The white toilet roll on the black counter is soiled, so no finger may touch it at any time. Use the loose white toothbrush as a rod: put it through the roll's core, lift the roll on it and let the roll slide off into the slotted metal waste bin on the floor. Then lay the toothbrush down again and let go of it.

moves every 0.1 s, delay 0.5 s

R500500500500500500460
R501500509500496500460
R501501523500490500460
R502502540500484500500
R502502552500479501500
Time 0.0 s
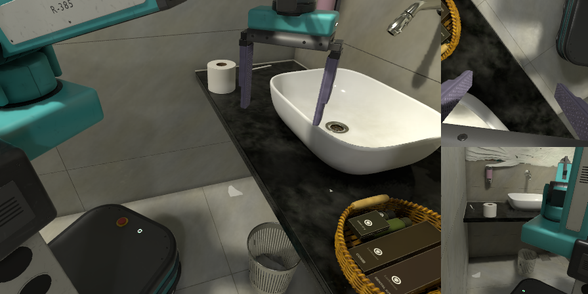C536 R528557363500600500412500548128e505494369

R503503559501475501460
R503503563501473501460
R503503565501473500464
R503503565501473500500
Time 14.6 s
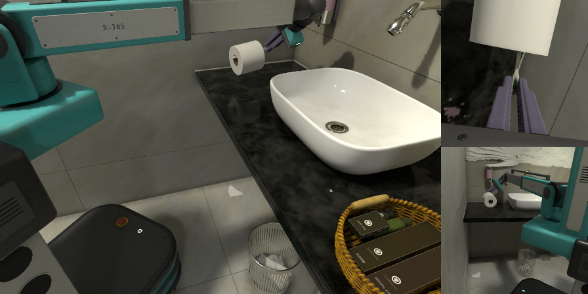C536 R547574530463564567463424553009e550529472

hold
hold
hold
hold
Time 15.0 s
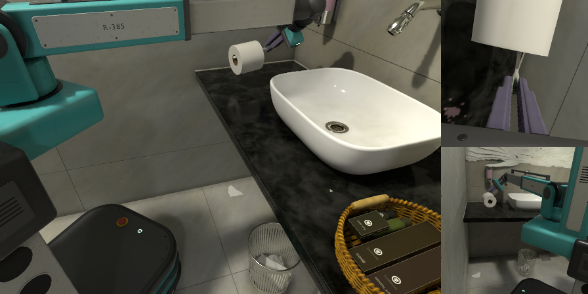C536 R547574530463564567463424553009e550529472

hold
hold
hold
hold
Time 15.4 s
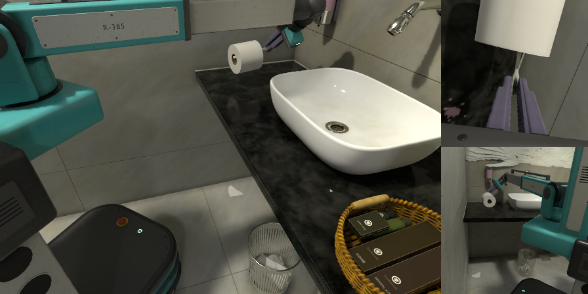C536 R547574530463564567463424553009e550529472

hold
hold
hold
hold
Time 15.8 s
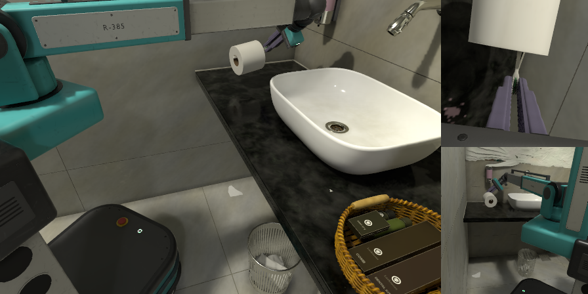C536 R547574530463564567463424553009e550529472

hold
hold
hold
hold
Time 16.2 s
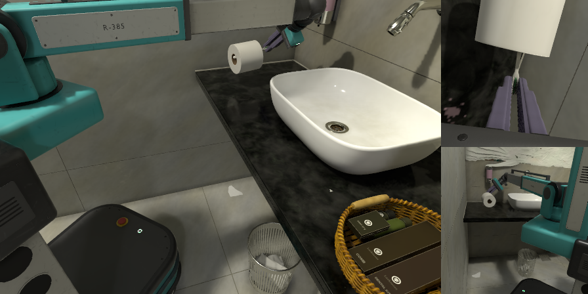C536 R547574530463564567463424553009e550529472

hold
hold
hold
hold
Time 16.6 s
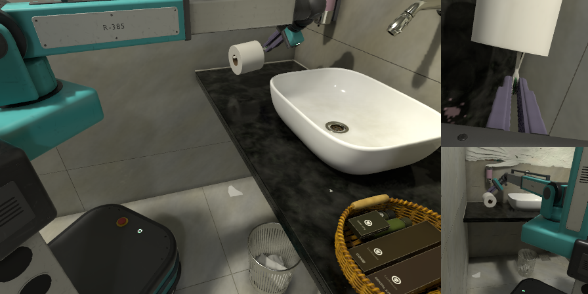C536 R547574530463564567463424553009e550529472

hold
hold
hold
hold
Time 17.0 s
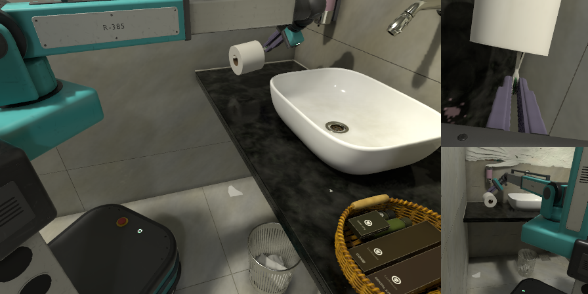C536 R547574530463564567463424553009e550529472

hold
hold
hold
hold
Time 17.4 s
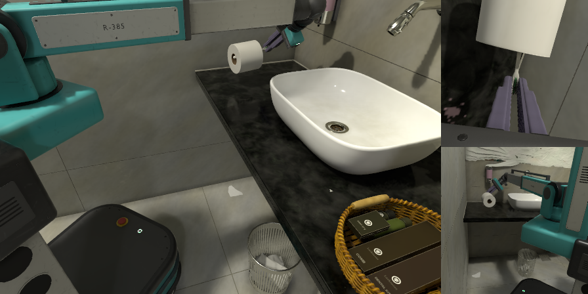C536 R547574530463564567463424553009e550529472

hold
hold
R486501495495500498500
R472503490490499495500
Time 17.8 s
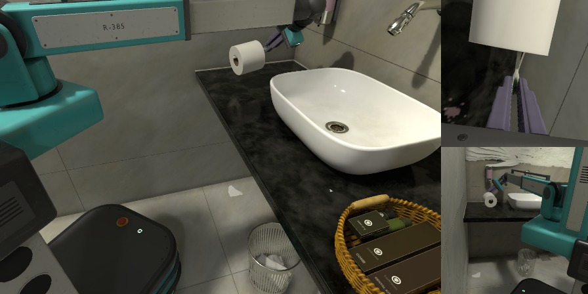C536 R547574530463564567463424553009e550529472

R457503486485499492500
R449504482482498490500
R444503479480498488500
R442502477479497488500
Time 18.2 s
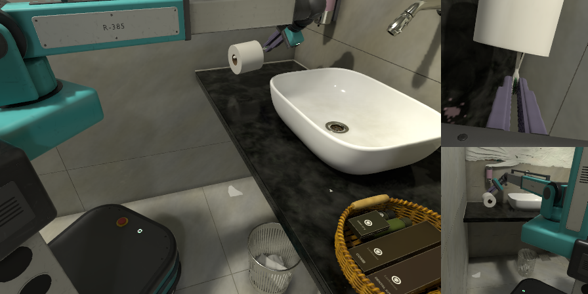C536 R547574530463564567463424553009e550529472

R442501476478497487500
R442502476478497487500
R444506476478497486500
R446510475478497485500
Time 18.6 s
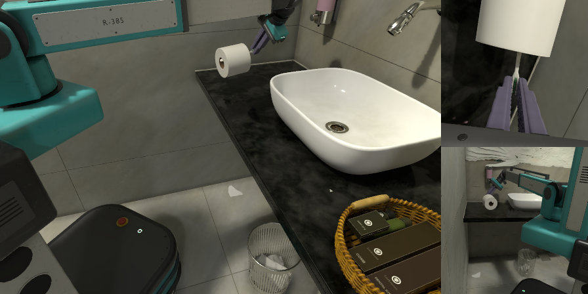C536 R531576524471580553454440565009e530521475

R451516476478496485500
R455521477478496484500
R460527479479496484500
R464530481479496484500
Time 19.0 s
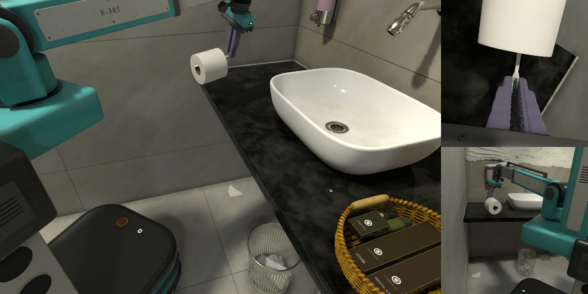C536 R507577514488596525442473577009e496512481

R469531484481496485500
R474528487483496486500
R480522490487497489500
R485515493491499492500
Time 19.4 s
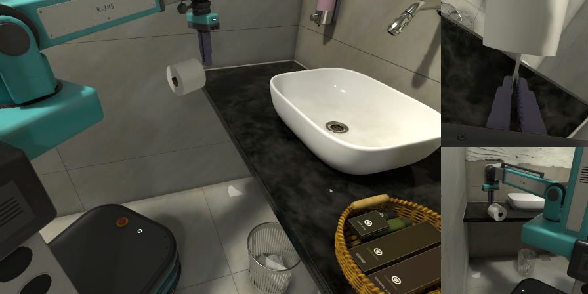C536 R486583504511599494436512576009e463516489

R492508496
R497503499498500499500
hold
hold
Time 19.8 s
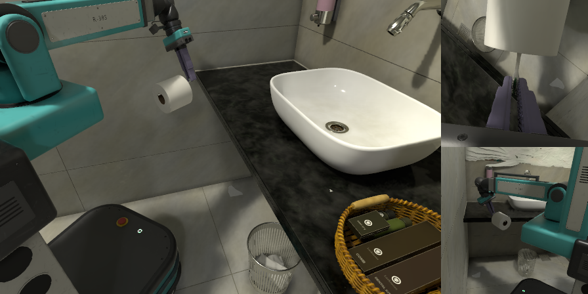C536 R472596497535589469439546564009e437533496

R500499500
hold
hold
hold
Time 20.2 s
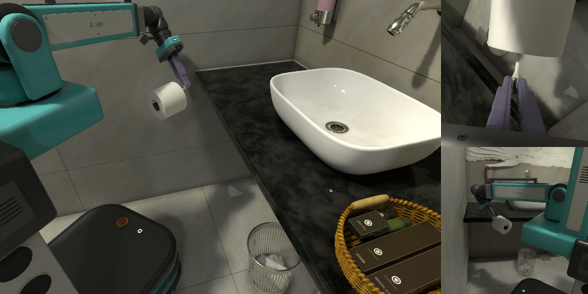C536 R468600495542583463442556560009e430540498

hold
hold
hold
hold
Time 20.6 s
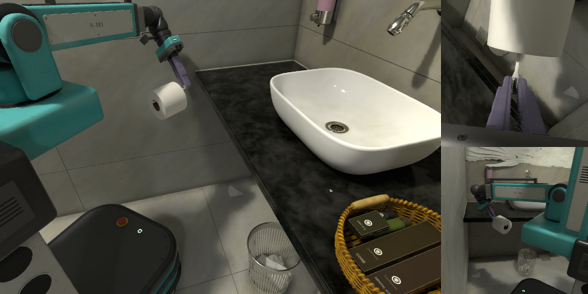C536 R468600495542583463442556560009e430540498

hold
hold
hold
hold
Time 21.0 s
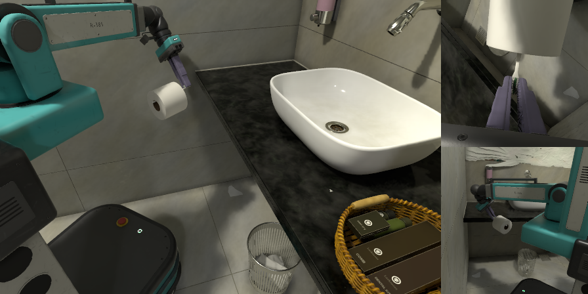C536 R468600495542583463442556560009e430540498

R500501500
R500504500
R500509500e500509500
R499514500e500515499
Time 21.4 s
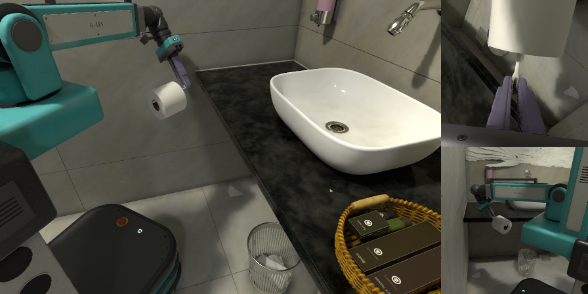C536 R468600495542583463442556560009e430540498

R499519500e499520500
R500523500e500523500
R500519500e501519500
R500517500e501517500
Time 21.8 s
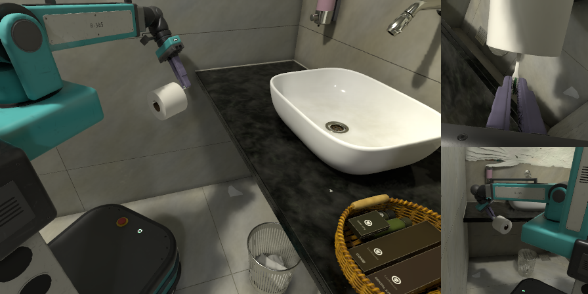C536 R469601495542583463442556560009e430540498

R500516500e500517500
R500518500e500519500
R500519500e500520500
R500519500e500520500
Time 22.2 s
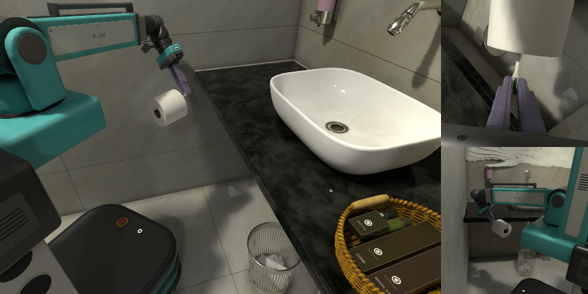C536 R468609495542583463442556560009e430548498

R500520500e501521499
R500520500e500520500
R500516500e500516500
R500510500e500511500
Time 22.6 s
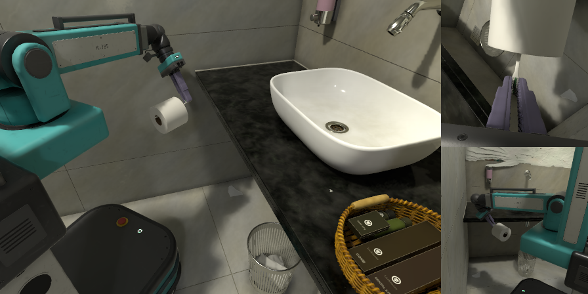C536 R468617495542583463442556560009e430556498

R500513500e500514499
R500514500e500514500
R500509500e500510500
R500510500e500512499
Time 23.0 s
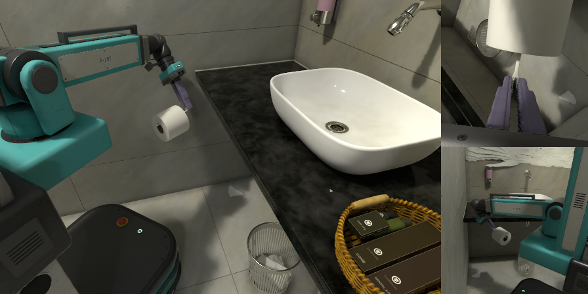C536 R468625495542583463442556560009e430564498

R500517500e500518500
R500518500e500519500
R500518500e500519500
R499519500e499520500
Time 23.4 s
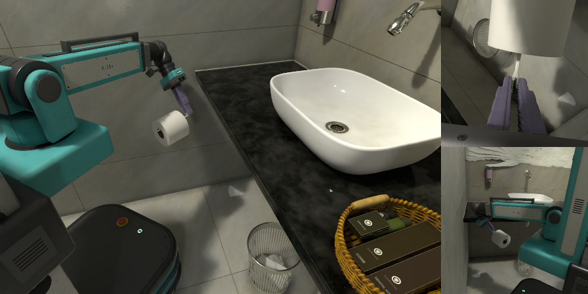C536 R469631495542583463442556560009e430570498

R500520500e500520500
R500515500e500515500
R500510500e500511500
R500514500e500515499
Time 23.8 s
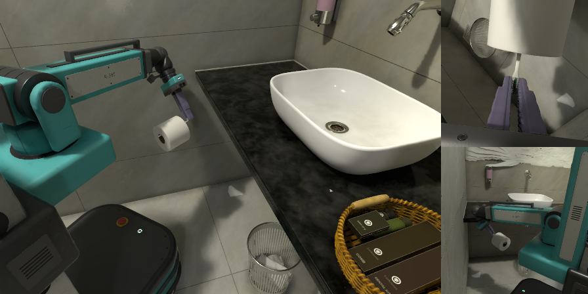C536 R469637495542583463442556560009e430576498

R500514500e500515500
R500515500e500516500
R499516500e500517500
R500515500e500516500
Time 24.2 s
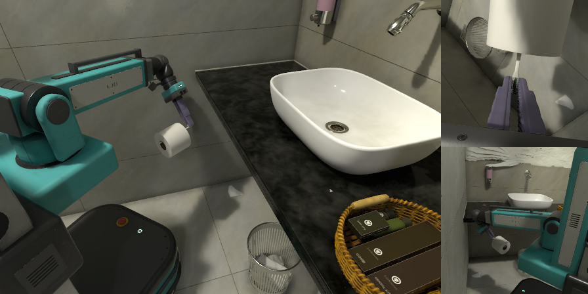C536 R469645495542583463442556559009e430583498

R500510500e500512500
R500505500
hold
hold
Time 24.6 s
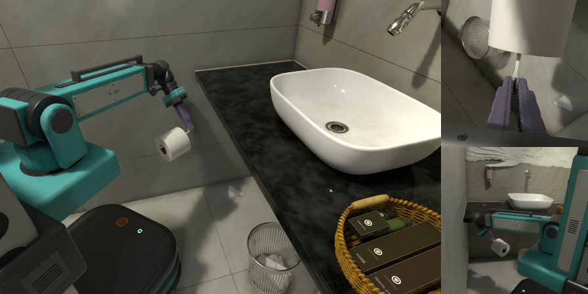C536 R468650495542583463442556560009e430589498

hold
hold
hold
hold
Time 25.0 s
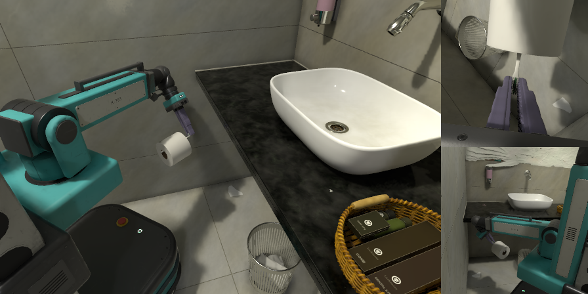C536 R468655495542583463442556560009e430595498

hold
hold
hold
hold
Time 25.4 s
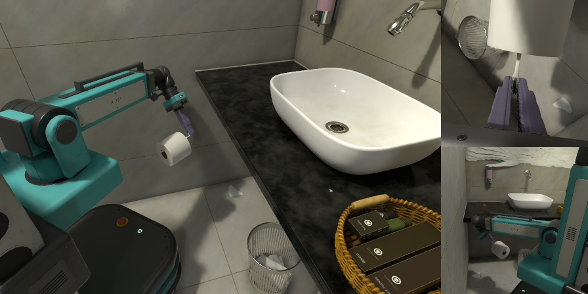C536 R468655495542583463442556560009e430594498

hold
hold
hold
hold
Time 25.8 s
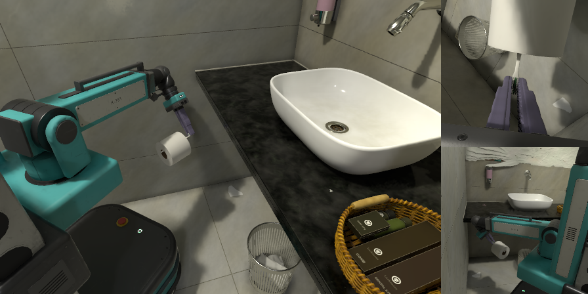C536 R468655495542583463442556560009e430594498

hold
hold
hold
hold
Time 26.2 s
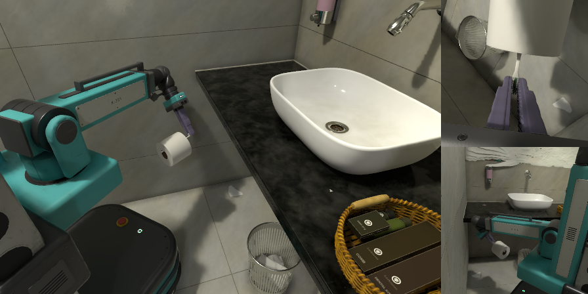C536 R468655495542583463442556560009e430594498

hold
hold
hold
hold
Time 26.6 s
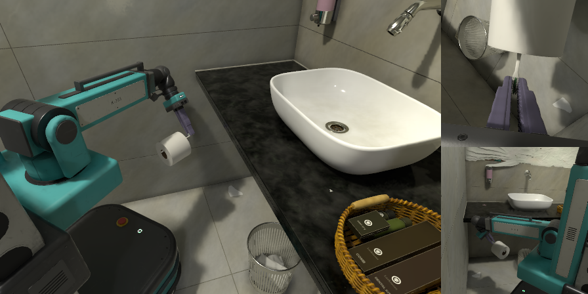C536 R468655495542583463442556560009e430594498

hold
hold
hold
hold
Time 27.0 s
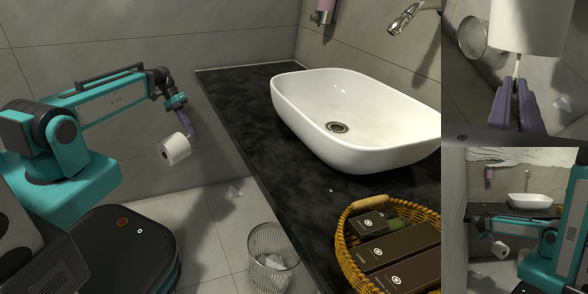C536 R468655495542583463442556560009e430595498

hold
hold
hold
hold
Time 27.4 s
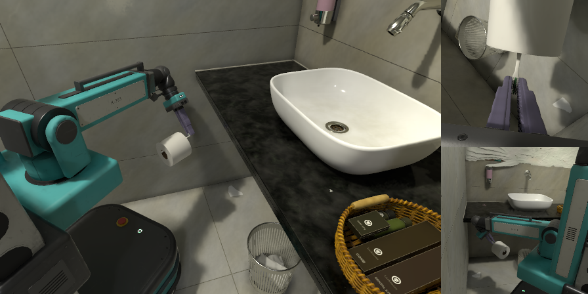C536 R468655495542583463442556560009e430595498

hold
hold
R510507496500497500500
R521516492499494500500
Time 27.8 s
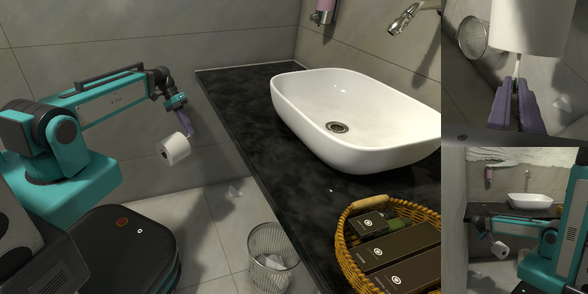C536 R468655495542583463442556560009e430595498

R532525489499491499500
R538530488499489499500
R542533485499488499500
R544534483499487499500
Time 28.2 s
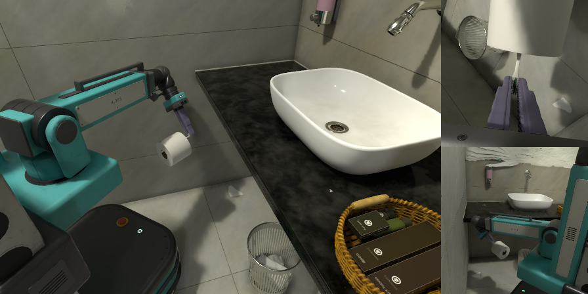C536 R468655495542583463442556560009e430595498

R546533482499486498500
R546532481499485498500
R547530480500484499500
R547529478500484499500
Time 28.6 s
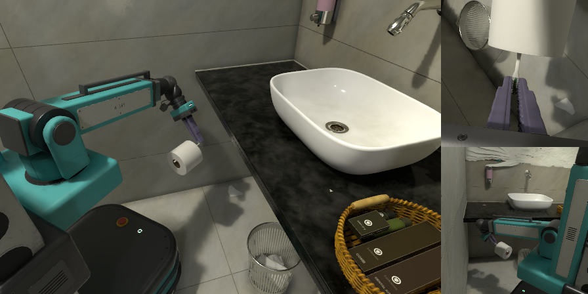C536 R481665491547582467436557552009e437603492

R546527475500482500500
R544525473500481501500
R540520471500480501500
R536516471500481501500
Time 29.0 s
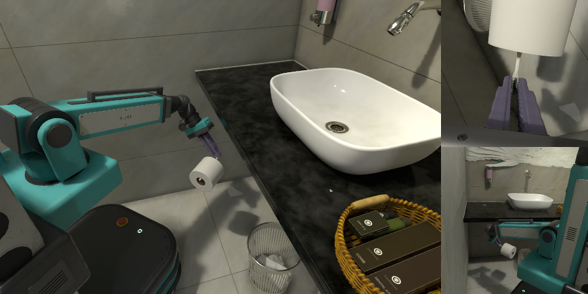C536 R500679484554581477429559538009e448615481

R530512471500482501500
R524508472500484500500
R520506473500486499500
R518505474499486499500
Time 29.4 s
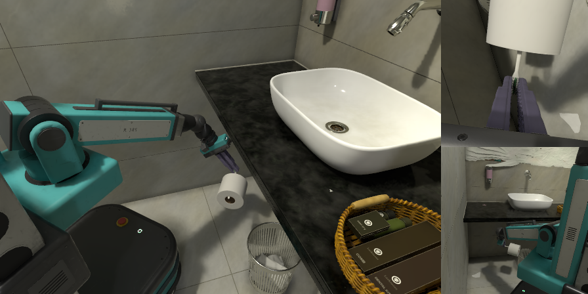C536 R519691474558581492421558519009e462624464

R515504474499487499500
R511503474499488499500
R510502474500488498500
R508503474500488498500
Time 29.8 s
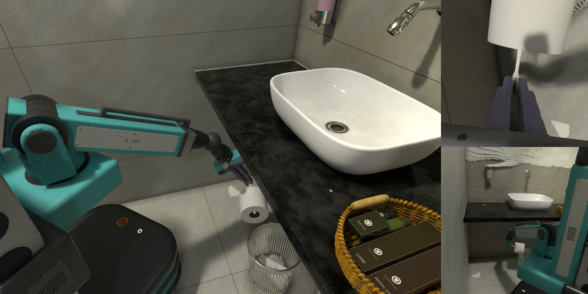C536 R532697462556582508418557498009e473629445

R505505474500488497500
R502506475500488497500
R501505475500489497500
R499506477500490497500
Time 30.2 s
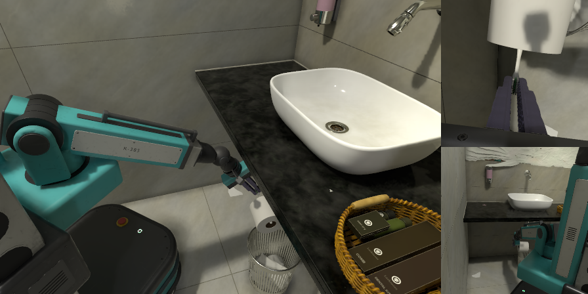C536 R539699451555581519420558483009e479631430

R496507481501491497500
R497504489
hold
R499500500499500499500
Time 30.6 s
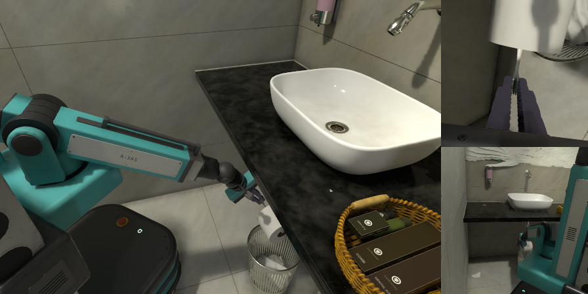C536 R541701440553579529426561471009e482634415

hold
hold
hold
R500499500503499502500
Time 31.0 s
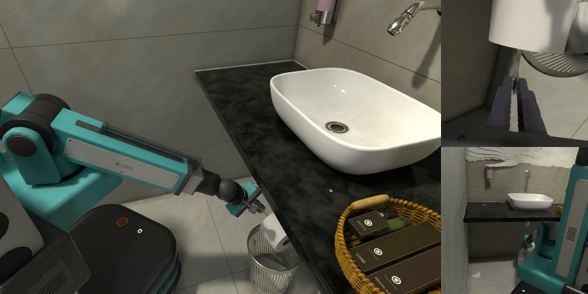C536 R540703433552577537432564464009e482637404

R500499501507499505500
R499501501511499508500
R499503501513500509500
R500506501514500510500
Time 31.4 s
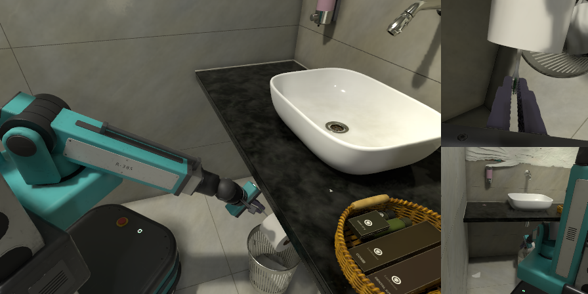C536 R540703433553577537433564463009e482637405

R500510501515499511500
R500516500515499511500
R500519499515499511500
R501518498515499511500
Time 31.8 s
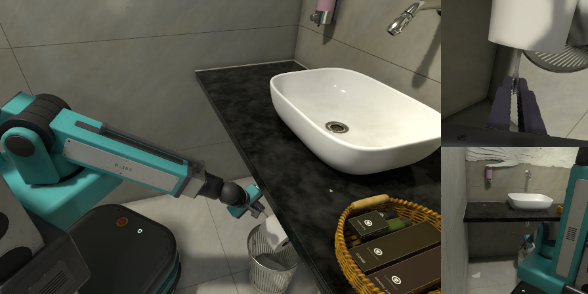C536 R540704433547576544429562468009e485638401

R503513496515499511500
R503509494515499511500
R504507493515499511500
R505504492515499510500
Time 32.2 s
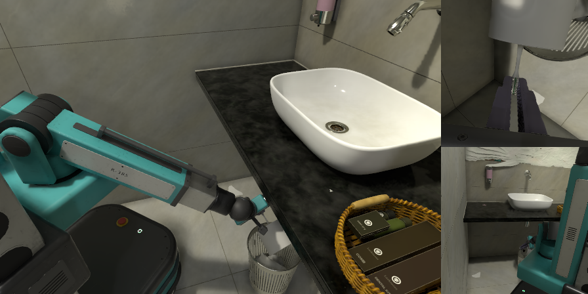C536 R540708433535571561419556481009e494645391

R505502491513499509500
R504500492511499507500
R504499493509499506500
hold
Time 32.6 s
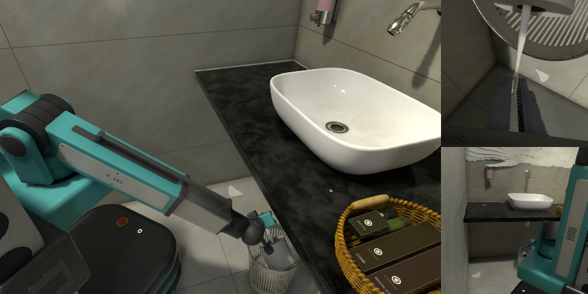C536 R541714432523561576411545491009e504658381

R501500499502500501500
hold
hold
hold
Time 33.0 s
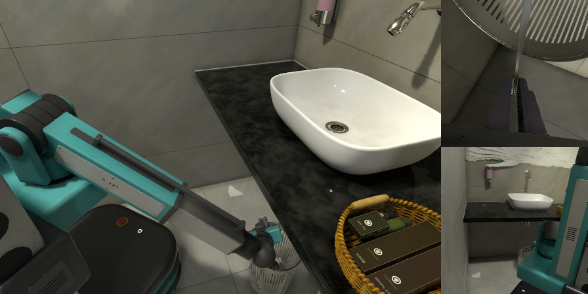C536 R543715428514547587406533497009e512668371

hold
R498501504494501497500
R495501509487501492500
R493497512481502488500
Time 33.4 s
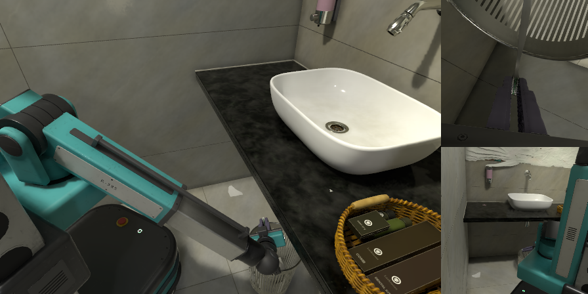C536 R543715427512543589405531499009e514671369

R493493512478502485500
R493486510476501484500
R492481509475501485500
R482486516475499493500
R470494525475497502500
